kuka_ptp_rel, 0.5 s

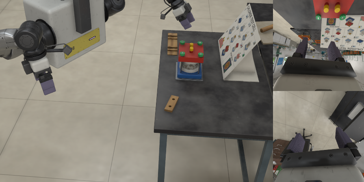R joints 6 108 21 127 -61 91 -26, 334 -382 1310, 14 6 -99, 92 -37 10, 94. L joints 37 131 -69 137 -124 26 -116, 266 561 1127, 54 20 -82, -36 93 0, 60. Torso joints 423. Base. Camera 1253 -976 2088, -52 60 -61, 75 66 0

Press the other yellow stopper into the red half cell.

END
